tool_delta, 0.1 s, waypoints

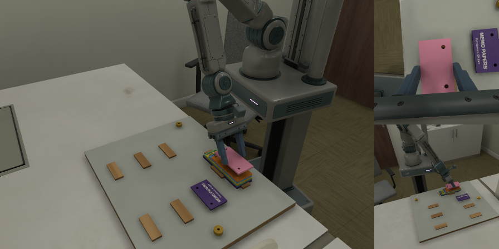R 138 557 667, 24 90 -38, -84 0 -54, 57. Base. Camera 645, 0 55 83, 100 0 0

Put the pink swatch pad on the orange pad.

R499500503500500500493 B500500500
